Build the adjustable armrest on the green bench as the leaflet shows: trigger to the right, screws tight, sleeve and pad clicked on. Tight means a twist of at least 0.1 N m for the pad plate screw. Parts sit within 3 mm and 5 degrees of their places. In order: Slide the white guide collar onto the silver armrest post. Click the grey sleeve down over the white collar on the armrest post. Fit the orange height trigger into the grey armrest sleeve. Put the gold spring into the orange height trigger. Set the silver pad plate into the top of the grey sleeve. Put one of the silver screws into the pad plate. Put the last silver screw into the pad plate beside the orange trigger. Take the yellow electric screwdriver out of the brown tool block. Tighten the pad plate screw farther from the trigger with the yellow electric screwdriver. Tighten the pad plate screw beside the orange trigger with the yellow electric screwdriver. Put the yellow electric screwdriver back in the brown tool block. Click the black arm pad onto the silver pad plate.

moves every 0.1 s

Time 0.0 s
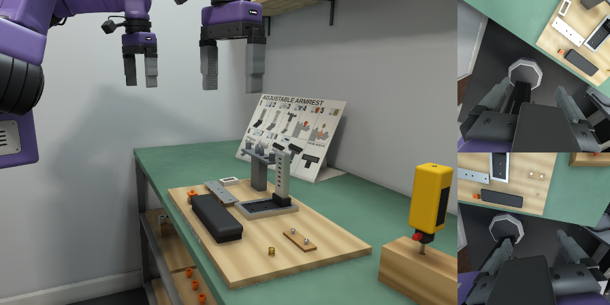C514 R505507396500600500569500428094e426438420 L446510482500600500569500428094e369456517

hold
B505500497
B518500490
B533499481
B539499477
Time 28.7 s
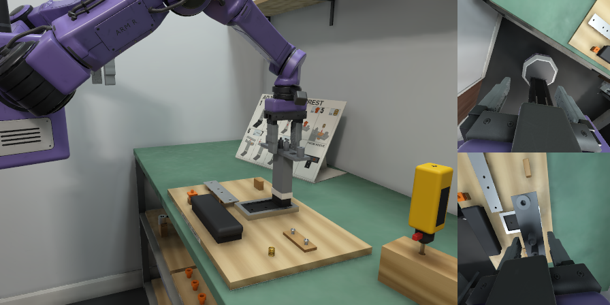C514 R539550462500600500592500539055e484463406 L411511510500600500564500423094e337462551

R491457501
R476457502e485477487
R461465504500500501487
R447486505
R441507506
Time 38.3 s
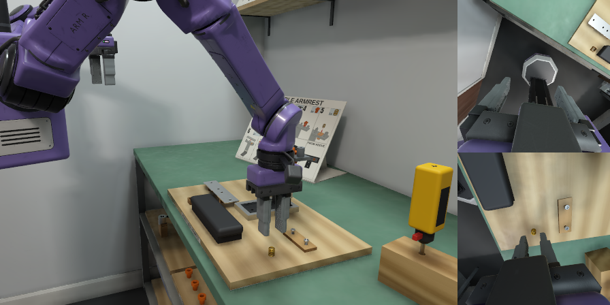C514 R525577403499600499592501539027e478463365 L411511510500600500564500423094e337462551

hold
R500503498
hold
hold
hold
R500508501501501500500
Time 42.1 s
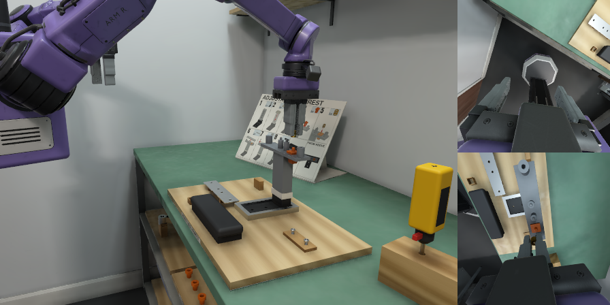C514 R543537450499600499593501538012e481457397 L411511510500600500564500423094e337462551

R503519509
R501511502
hold
hold
hold
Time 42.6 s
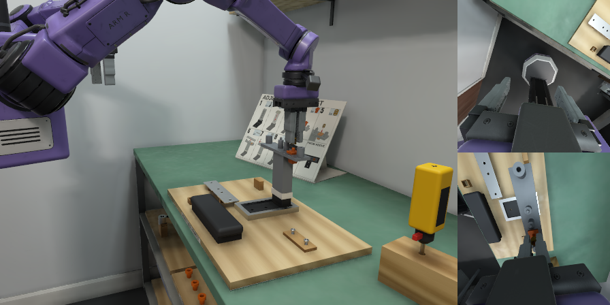C514 R543541451500600500593500538012e483459400 L411511510500600500564500423094e337462551

hold
R500503499500499500500
R500506499
R499508499
R500508500
R500508500
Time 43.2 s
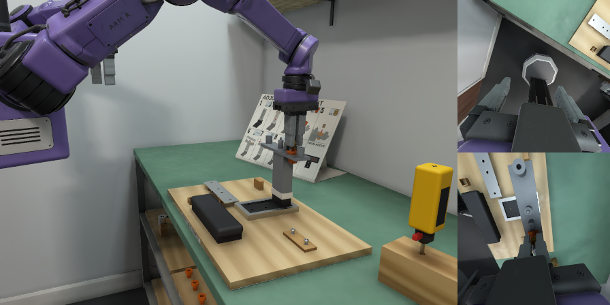C514 R543543451500600500592500539012e483460400 L411511510500600500564500423094e337462551

R500507500
R500505500
hold
hold
hold
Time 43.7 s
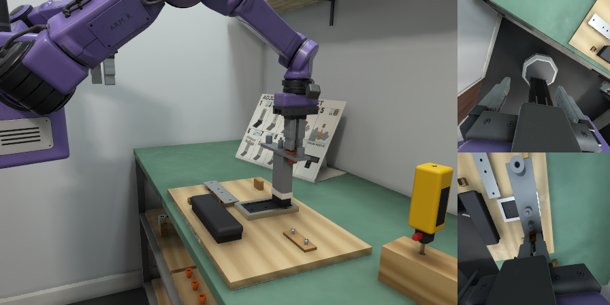C514 R543546451500600500592500539012e484460400 L411511510500600500564500423094e337462551

R500500500500500500512
hold
hold
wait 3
R500492500
R499483500
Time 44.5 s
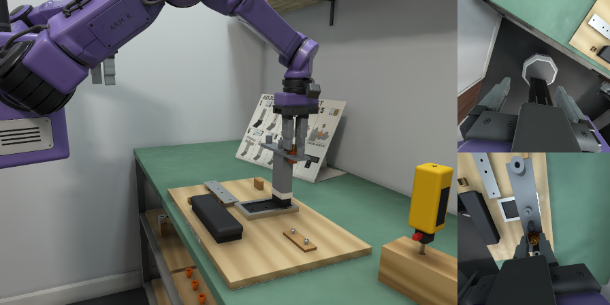C514 R543544451500600500592500539024e484460400 L411511510500600500564500423094e337462551

R497468502e494491495
R493458505
R480462514
R466475523500500500534
R456500530
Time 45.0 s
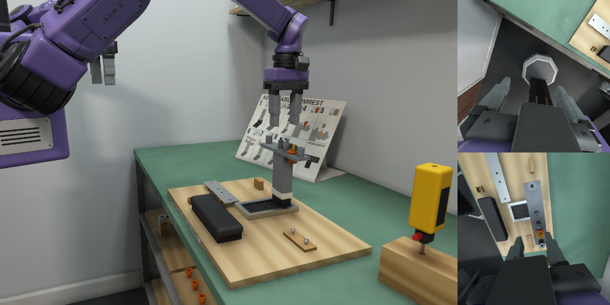C514 R536531456500600500592500539058e479454399 L411511510500600500564500423094e337462551

R453522532
R454538531
R456545530
R457548528
R457549528
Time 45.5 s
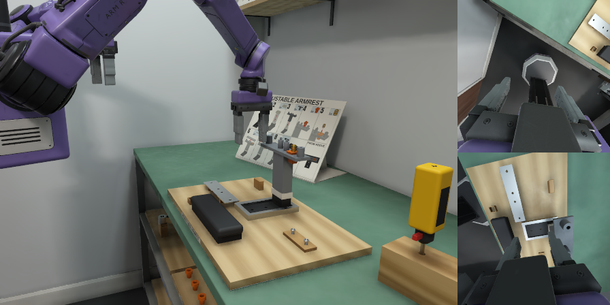C514 R517548469500600500592500539058e476452407 L411511510500600500564500423094e337462551

R458550527
R460551527
R463553525500500500500
R467554522
R475551516
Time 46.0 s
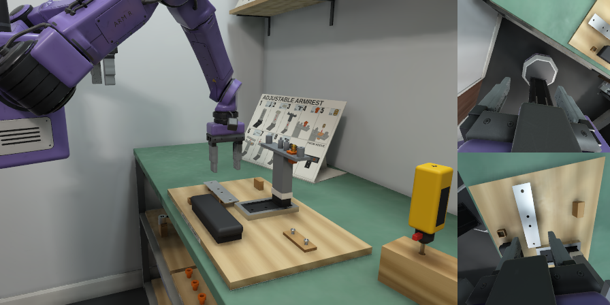C514 R501570480500600499592500538058e475457423 L411511510500600500564500423094e337462551

R483543511
R492527506e505516512
R497513502
hold
hold
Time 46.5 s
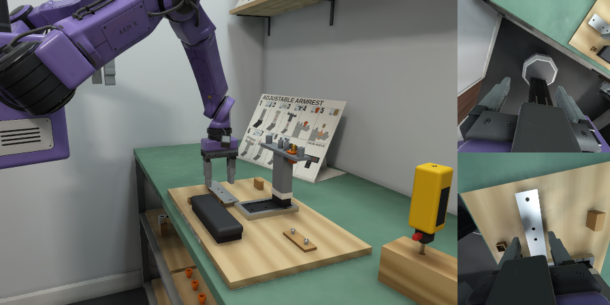C514 R498579482500600500592500538058e476463429 L411511510500600500564500423094e337462551

hold
hold
R501507502
R501513502
R501518502
R500517501
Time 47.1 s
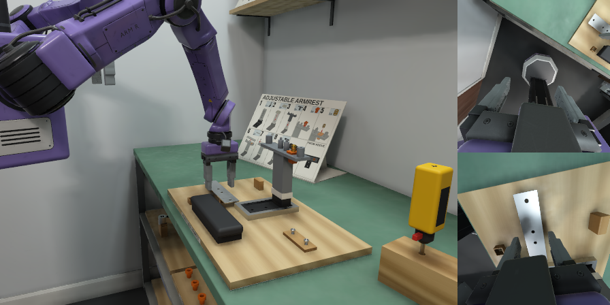C514 R498583483500600500592500538058e477465430 L411511510500600500564500423094e337462551

R500513500
R500508500
hold
hold
hold
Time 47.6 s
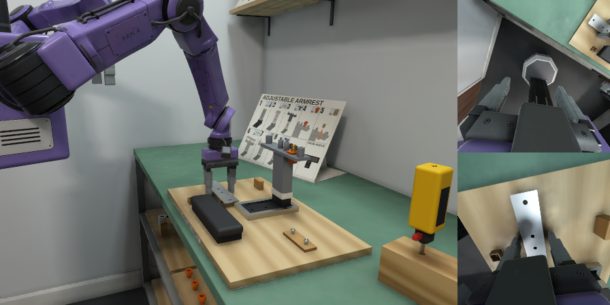C514 R498586483500600500592500538058e477468432 L411511510500600500564500423094e337462551

R500500500500500501474
hold
hold
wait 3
R500494500
R500486499
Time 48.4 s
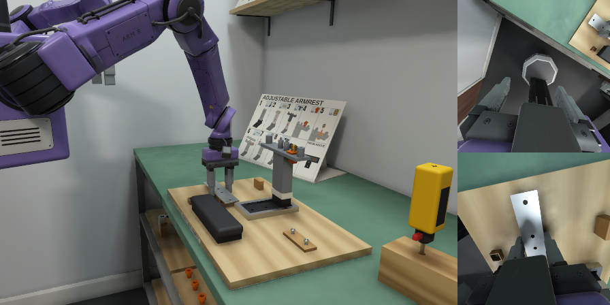C514 R498586483499600500592501538042e478468432 L411511510500600500564500423094e337462551

R504472498
R509460495
R518449492
R524444488
R530442485
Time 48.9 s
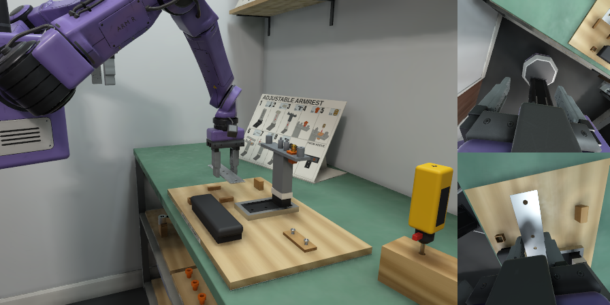C514 R503569480499600500592501538042e476459423 L411511510500600500564500423094e337462551

R533443483
R536444482
R537445482
R538446481
R539448480
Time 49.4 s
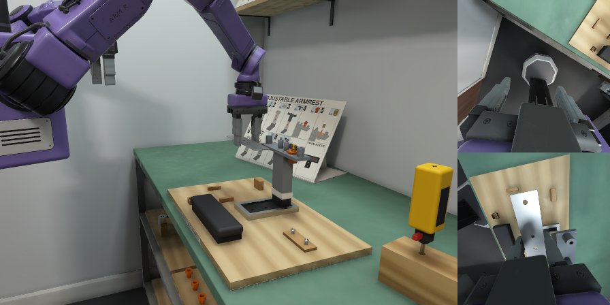C514 R518546473499600500592501539042e476453411 L411511510500600500564500423094e337462551

R541450479
R543457478
R543479478
R540504480
R528525486
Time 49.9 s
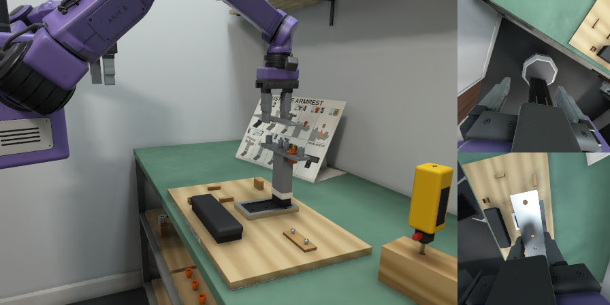C514 R535532464499600500592501539042e479456406 L410510510500600500564500423094e337462551

R516532493
R505524497
hold
R499502500
hold
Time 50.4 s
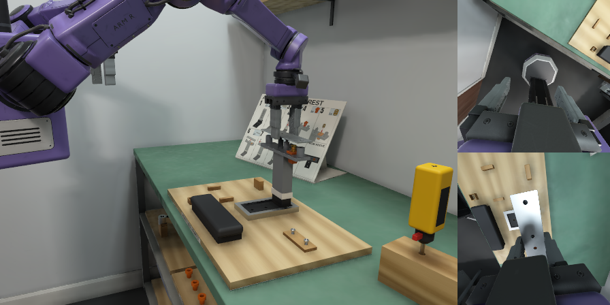C514 R539541462499600500592501538042e482460407 L411511510500600500564500423094e337462551

hold
hold
R499502500499499500500
R498504499
R498506499
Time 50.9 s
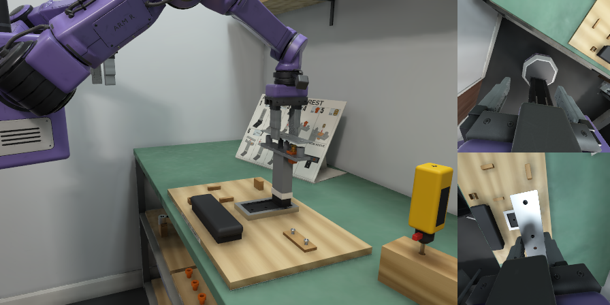C514 R539542462499600499592501539042e482460407 L411511510500600500564500423094e337462551

R499507499
R500506500
R500505500
R500503500
hold
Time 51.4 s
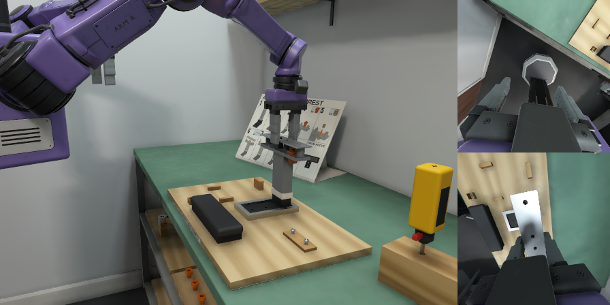C514 R539544462499600499592501539042e483460407 L411511510500600500564500423094e337462551

hold
hold
R500501500499500500516
hold
hold
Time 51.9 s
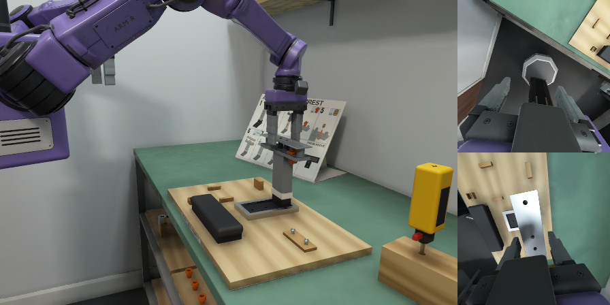C514 R539544462499600499592502539058e483461408 L411511510500600500564500423094e337462551

hold
hold
hold
R500492500
R500484497
R500477485500502500500e495490482
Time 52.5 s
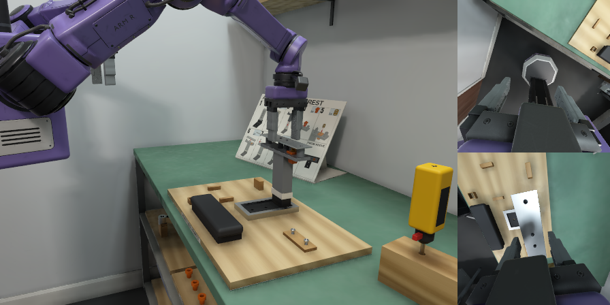C514 R539541462499600499592501539058e482460407 L411511510500600500564500423094e337462551

R500477469500504500500
R500482451500506500500
R501491439501507500467
R501502433500507500500
R501513434500507500500
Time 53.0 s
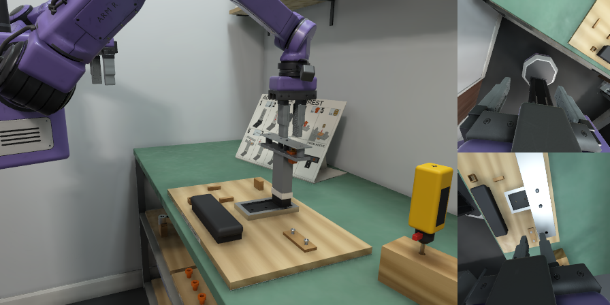C514 R539537439500600500595501531025e479454391 L411511510500600500564500423094e337462551

R501529442500507500500
R500544452500507500500
R500556465500507500500
R500563476499507500500e515521493
R500567486500507500500e519524502
